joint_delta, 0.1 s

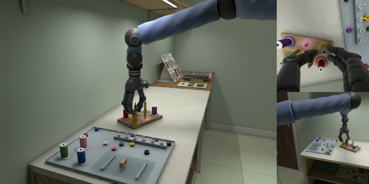R joints 107 58 -125 83 -70 11 43, 791 -613 90, 0 0 -100, 33 94 0, 31, tips 0 -28 177, 15 26 178, -15 26 178. Torso joints 708. Base. Camera 408 299 450, 36 -90 -26, -93 -37 -1

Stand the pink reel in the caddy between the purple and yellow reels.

R509498506504486503504501t500499500i500501501m500501501
